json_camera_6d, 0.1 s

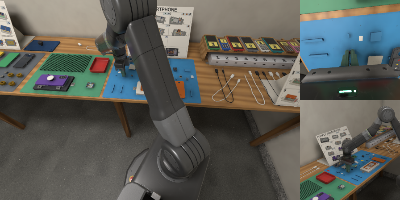R -161 -161 824, 0 58 81, 8 -81 58, 4. Base. Camera 597, 0 -58 -81
{"arm": {"position": [-0.161, -0.161, 0.824], "rotation": [-0.997, -0.061, 0.044, 0.075, -0.811, 0.580], "gripper": 0.004}, "base": [0.000, 0.000, 0.000]}

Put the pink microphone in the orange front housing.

{"arm": {"position": [-0.158, -0.168, 0.809], "rotation": [-0.991, -0.110, 0.080, 0.136, -0.805, 0.577], "gripper": 0.006}, "base": [0.000, 0.000, 0.000]}
